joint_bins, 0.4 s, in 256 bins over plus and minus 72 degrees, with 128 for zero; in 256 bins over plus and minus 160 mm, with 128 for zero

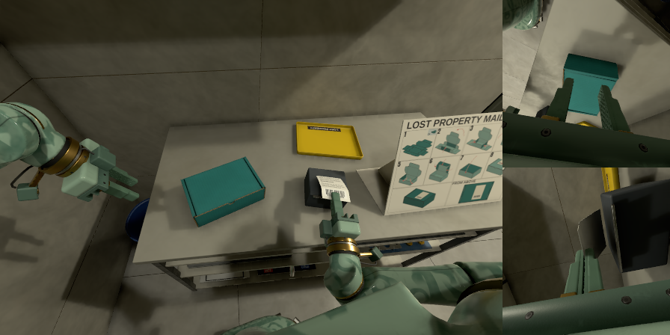R joints 6 55 -64 125 -33 -116 57, 372 -324 118, 91 -42 0, 1 1 -100, 0. L joints 79 51 -68 109 118 -95 1, 491 170 209, 4 -37 -93, 99 13 -1, 35. Torso joints 265. Base. Head -17 50. Camera 170 -22 585, 61 -19 -77, -29 -96 0

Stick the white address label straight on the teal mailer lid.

149 122 111 136 124 142 107 0 128 128 128 128 128 128 128 81 127 128 128 128 128 128
